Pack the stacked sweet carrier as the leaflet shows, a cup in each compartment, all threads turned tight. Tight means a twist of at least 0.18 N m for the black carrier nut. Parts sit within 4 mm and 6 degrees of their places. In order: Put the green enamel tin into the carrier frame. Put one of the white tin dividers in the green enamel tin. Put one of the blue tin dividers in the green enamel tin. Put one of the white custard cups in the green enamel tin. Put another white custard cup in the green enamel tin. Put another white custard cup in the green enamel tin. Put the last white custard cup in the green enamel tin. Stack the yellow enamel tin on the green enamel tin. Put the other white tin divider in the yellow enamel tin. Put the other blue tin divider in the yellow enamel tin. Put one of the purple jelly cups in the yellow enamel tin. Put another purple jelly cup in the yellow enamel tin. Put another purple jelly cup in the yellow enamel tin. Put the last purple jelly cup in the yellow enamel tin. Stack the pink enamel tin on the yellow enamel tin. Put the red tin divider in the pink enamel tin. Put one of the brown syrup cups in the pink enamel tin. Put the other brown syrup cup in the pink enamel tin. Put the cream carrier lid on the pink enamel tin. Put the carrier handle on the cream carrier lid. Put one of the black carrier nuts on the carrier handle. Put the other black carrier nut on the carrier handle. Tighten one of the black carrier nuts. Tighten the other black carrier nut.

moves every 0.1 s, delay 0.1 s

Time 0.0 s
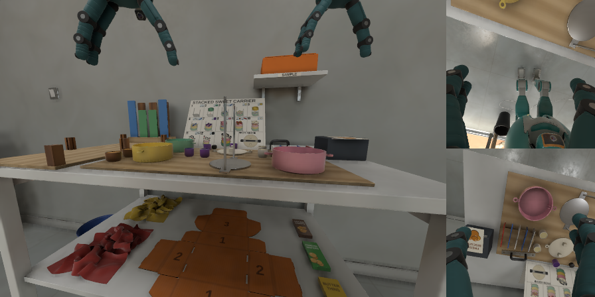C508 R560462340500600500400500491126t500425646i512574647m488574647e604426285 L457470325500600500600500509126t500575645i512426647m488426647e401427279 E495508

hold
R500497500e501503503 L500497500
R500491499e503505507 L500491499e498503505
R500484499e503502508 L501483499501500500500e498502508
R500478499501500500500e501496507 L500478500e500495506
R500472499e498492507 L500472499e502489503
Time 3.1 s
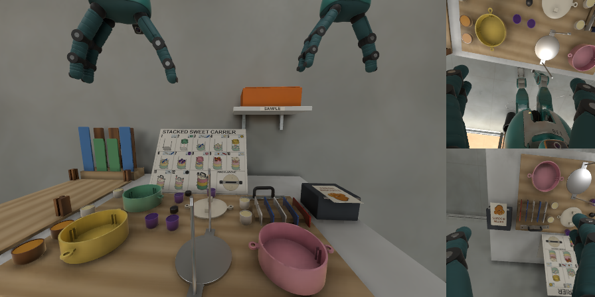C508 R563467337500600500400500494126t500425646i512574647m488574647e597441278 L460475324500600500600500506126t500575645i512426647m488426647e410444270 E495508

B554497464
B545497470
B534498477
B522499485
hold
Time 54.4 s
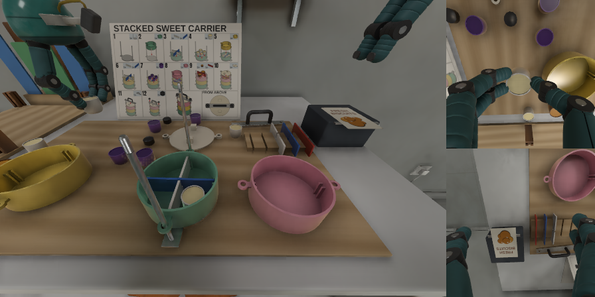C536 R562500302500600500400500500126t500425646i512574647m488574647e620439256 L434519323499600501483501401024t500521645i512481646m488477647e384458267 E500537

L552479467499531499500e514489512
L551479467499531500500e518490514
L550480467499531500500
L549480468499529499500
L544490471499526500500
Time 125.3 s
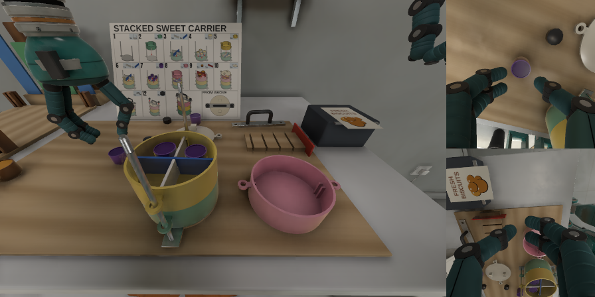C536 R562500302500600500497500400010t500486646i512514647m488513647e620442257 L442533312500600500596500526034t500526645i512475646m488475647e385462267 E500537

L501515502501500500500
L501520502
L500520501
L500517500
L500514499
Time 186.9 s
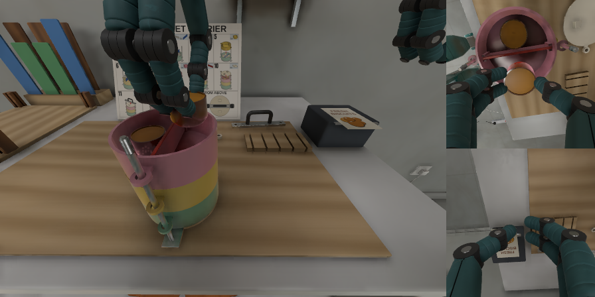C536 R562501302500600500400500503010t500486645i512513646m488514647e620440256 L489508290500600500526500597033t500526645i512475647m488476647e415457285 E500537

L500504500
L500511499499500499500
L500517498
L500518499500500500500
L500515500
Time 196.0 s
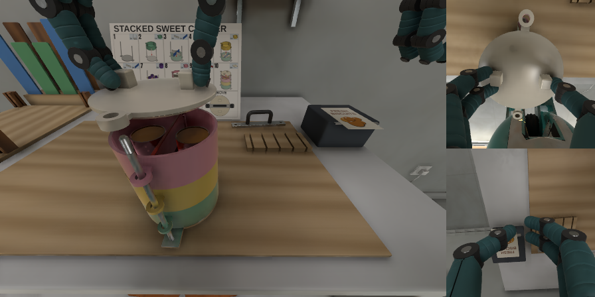C536 R562500302500600500400500503010t500486645i512513646m488514647e620440256 L482503290500600500600500497069t500546645i512456647m488463646e409456282 E500537

L500505499
L500505500500499500500
L500505500
L500505500
L500506500
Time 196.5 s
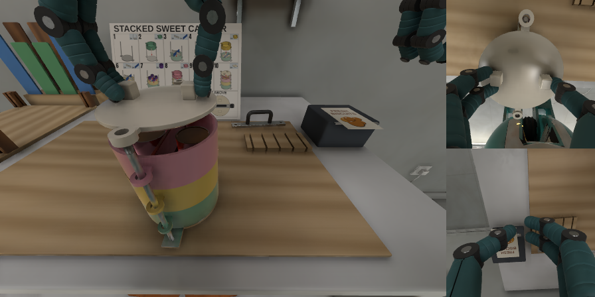C536 R562501302500600500400500503010t500486645i512513646m488514647e620440256 L482506289500600501600500499069t500546645i512456647m488463646e408458282 E500537

L500506500
L501505500
L501505500
L500505500
L499505499
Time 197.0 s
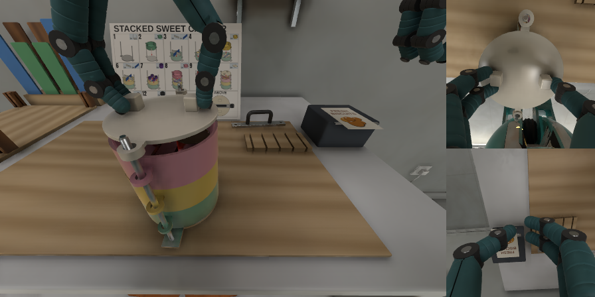C536 R562501302500600500400500503010t500486645i512513646m488514647e620440256 L482509289501600501600499499069t500546645i512456647m488463646e408460282 E500537

L500505499
L500505500
L500505500
L500505500
L500503500
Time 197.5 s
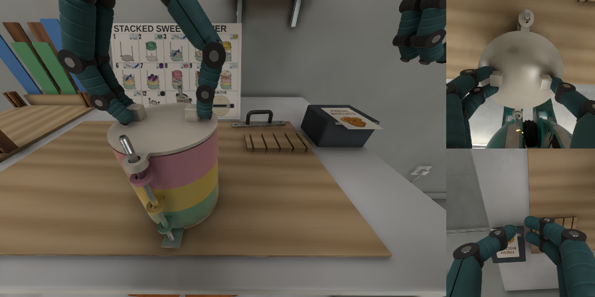C536 R562500302500600500400500503010t500486645i512513646m488514647e620440256 L482512289500600501600500499069t500546645i512456647m488463646e408461282 E500537

L500500500
hold
hold
Lt500486499m500503501
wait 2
R500499501t500499500i500501500m500501500 Lt500487499
R497493503500503500500t500493500i500507500m500506500 Lt500494500i500507500m500502500
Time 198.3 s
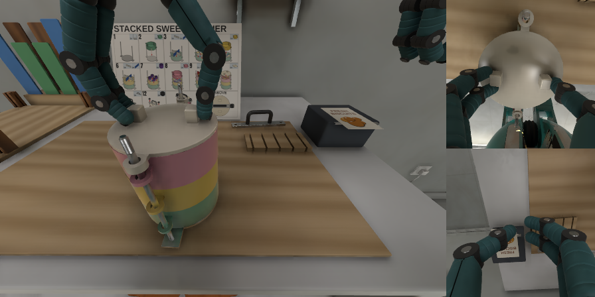C536 R562501302500600500400500503010t500486645i512513646m488514647e620440256 L482512289500600501600500499068t500545646i512456647m488463647e408461282 E500537

R494489507500506500500 Lt500501500i500499500m500500499
R488494515500512500500 Lt500502500i500498500m500498500
R482504523500518500500m500503500 L499499500t500503500i500497500m500497500
R476515533500525500500 L498492501t500504500i500497500m500495500
R471522539500531500500 L496484502t500507500i500493500m500486500
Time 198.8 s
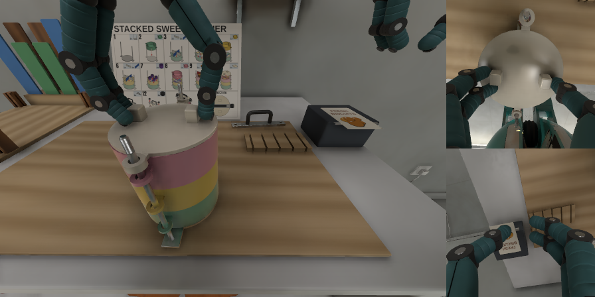C536 R557499308500600500402500521023t500479645i512519647m488519647e615440263 L482512289500600501600500499073t500548646i512454647m488462646e408461282 E500537

R468526541500533500500 L488479504i500495500
R468526542500534500500e459512531 L477479506t500503500
R468526542501534500500e456512528 L461485511
R467525542501534500500 L449493514t500499500
R467526542501534500500 L442497516
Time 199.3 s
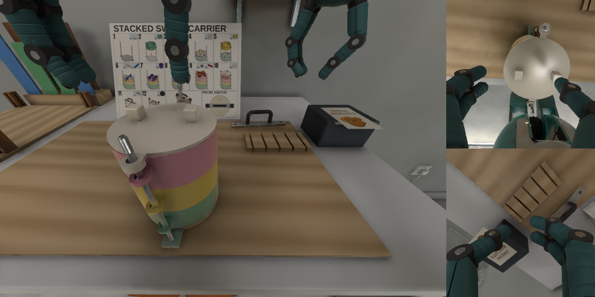C537 R538513330500600499432501573024t500479645i512520647m488520647e591448279 L470503292501600501600499499088t500554646i512448647m488448646e397457277 E500537

R468527541501533500500 L442498516
R473526536501529500500 L447498515499500501500
R478525529500523500500 L455497513
R486521520501516501500 L467498509
R492517511501510500500 L478499506
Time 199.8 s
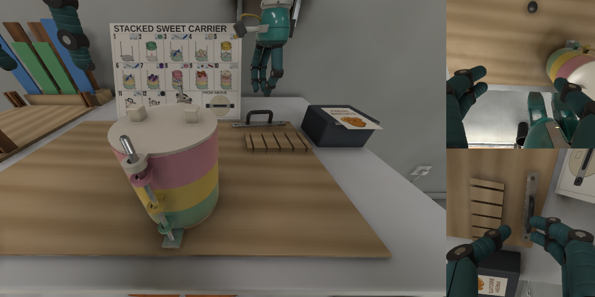C536 R525525351501600499482501598024t500479645i512520647m488520647e564459289 L443501300500600500600500499087t500553646i512448647m488448646e380455262 E500537

R497509506 L490499503
hold
hold
hold
hold
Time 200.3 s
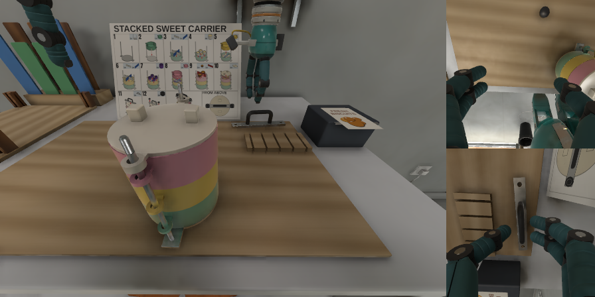C536 R523530354501600500490500600024t500479645i512520647m488520647e557463289 L437500302500600500600500499087t500553646i512448647m488448646e377454258 E500537

R506507501500500501500
R511514501
R512519501
R510520502
R506519501
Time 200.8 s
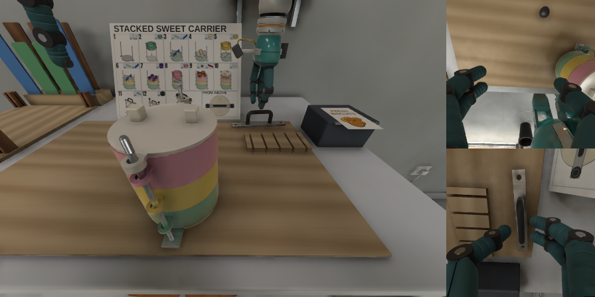C536 R526535355500600500490500600024t500479645i512520647m488520647e560466289 L437501302500600500600500499087t500553646i512448647m488448646e377454258 E500537

R501515500
R500508500501500500500
hold
hold
hold
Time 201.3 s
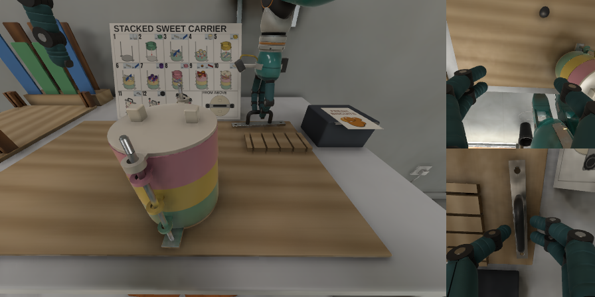C536 R528541355500600500490500600024t500479645i512520647m488520647e560469289 L437500302500600500600500499087t500553646i512448647m488448646e377454258 E500537

Rt500504500i500496500m500495500
Ri500495500
Rt500505500m500495500
Rt500505500i500495500m500494500
Rt500504500i500495500m500494500
Rt500504500i500495500m500494500
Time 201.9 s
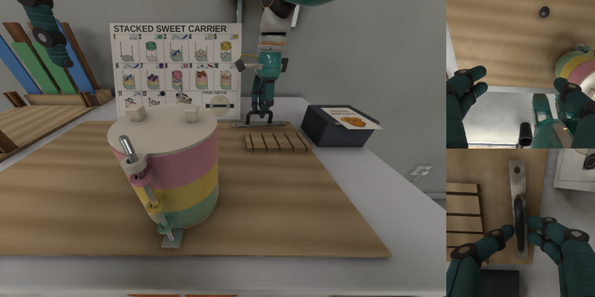C536 R528541355500600500490500600012t500485645i512514647m488514647e560469289 L437501302500600500600500499087t500553646i512448647m488448646e377454258 E500537

Rt500499500i500495500m500494500
Rt500501500i500499500m500498499
Rt500509496i500494497m500493496
Rt500518492i500489495m500488494
R500498500t500522489i500485493m500484493
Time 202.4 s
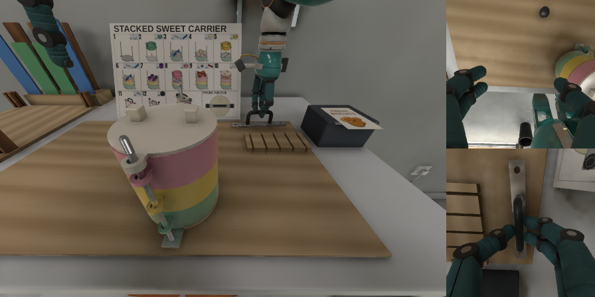C536 R528541355500600500490500600007t500486645i512511646m488510646e560469289 L437501302500600500600500499087t500553646i512448647m488448646e377454258 E500537

R500488500 L500500500
R500475500i500485493m500484493e504482501
R500460500e504474501
R500447500e504470500
R500439499e502468499
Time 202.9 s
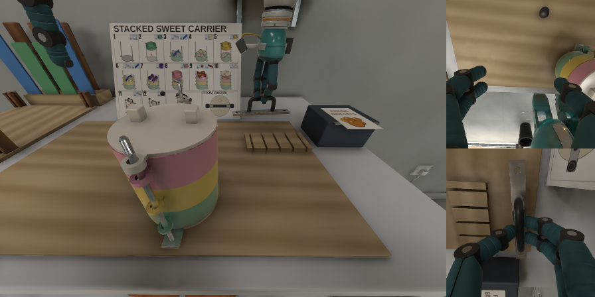C536 R528528355500600501490499600006t500487645i512511646m488510647e562463289 L437500302500600500600500499087t500553646i512448647m488448646e377454258 E500537

R500438499e499468498
R498443498499498500500e495471497
R496452494499496500500
R490465485500491500500
R483477474500484500500
